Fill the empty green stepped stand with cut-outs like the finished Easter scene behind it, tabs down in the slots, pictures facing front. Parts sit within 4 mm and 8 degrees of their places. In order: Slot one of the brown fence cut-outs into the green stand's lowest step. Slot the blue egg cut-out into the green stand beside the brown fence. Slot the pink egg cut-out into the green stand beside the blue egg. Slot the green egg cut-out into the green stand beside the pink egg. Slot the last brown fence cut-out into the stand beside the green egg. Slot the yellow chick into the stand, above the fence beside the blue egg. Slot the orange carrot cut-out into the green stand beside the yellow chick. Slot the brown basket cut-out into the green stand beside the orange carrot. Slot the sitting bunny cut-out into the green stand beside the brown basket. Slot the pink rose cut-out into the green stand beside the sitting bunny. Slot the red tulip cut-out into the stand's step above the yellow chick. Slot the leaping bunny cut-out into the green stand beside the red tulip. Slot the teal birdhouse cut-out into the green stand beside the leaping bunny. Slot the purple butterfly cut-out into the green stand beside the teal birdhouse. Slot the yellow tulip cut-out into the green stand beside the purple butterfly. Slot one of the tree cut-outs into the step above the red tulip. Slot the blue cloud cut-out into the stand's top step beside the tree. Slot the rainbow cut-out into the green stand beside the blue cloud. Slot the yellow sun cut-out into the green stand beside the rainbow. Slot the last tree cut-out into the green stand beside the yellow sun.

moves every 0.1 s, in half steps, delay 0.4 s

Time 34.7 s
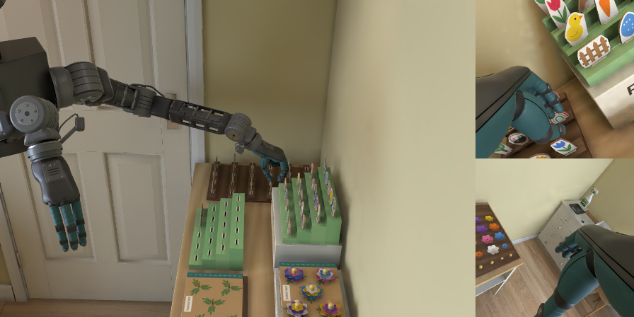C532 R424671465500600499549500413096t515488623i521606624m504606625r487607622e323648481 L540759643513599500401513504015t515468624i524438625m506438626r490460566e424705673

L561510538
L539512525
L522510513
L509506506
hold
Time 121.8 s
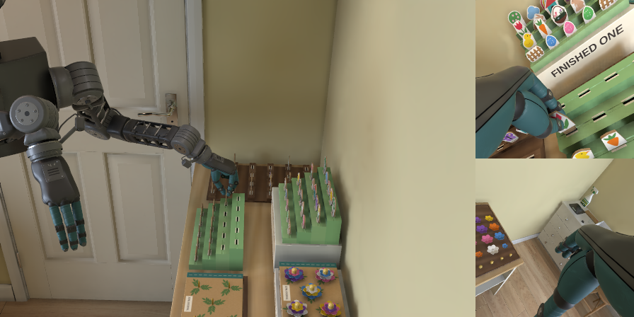C532 R424671465500600499549500413096t515488623i521606624m504606625r487607622e323648481 L497757617513599500401513500000t515461624i523448626m507447625r490458556e389722666

Le498502500
L500500500
hold
Lt501491497i499505498r500499500
Lt500496499i500502499m500502499
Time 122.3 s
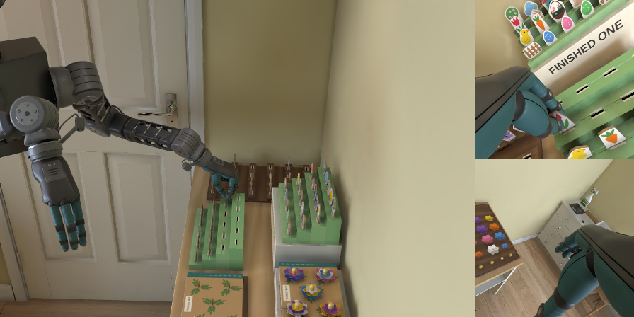C532 R424671465500600499549500413096t515488623i521606624m504606625r487607622e323648481 L497760617513599500401513500000t515461624i523448626m507447625r490458556e390720667

Lt500501500i500499500m500499500r500501500
Lt500503500i500497500m500497500r500501500
Lt500504500i499496500m500496500
hold
Lt500501500i500496500m500497500r500501502
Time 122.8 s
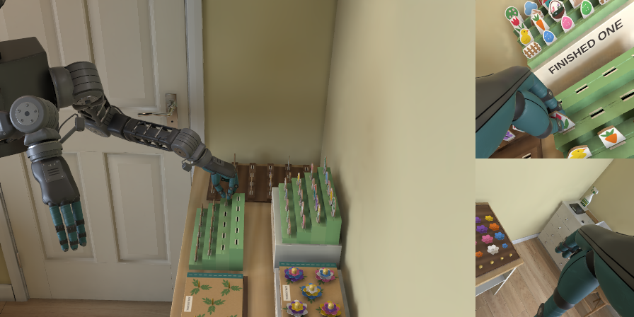C532 R424671465500600499549500413096t515488623i521606624m504606625r487607622e323648481 L497760617513599500401513500000t515461624i524448626m507447625r490457556e389720667

Lt500499500m500499500r500501505
Li501499500r500502506
L498500500r500501506
L498498500r500500505
L496494499
